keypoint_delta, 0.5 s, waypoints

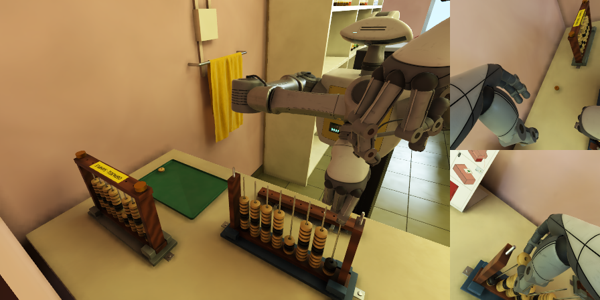R 221 360 345, 0 100 0, -58 0 -81, 11, tips 17 32 122, 18 70 123, 7 48 70, -11 45 61. L 194 144 247, 0 100 0, 97 0 26, 54, tips 13 -16 134, 26 -86 135, 6 -86 135, -11 -44 71. Base. Camera 577, -3 49 87, 100 6 0

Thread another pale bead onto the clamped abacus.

R500510500494501491508501509t500503499i501495499m500500500r500500501 L500500501500499499500499498t500501500i500500500m500500500r500500500 B500500500
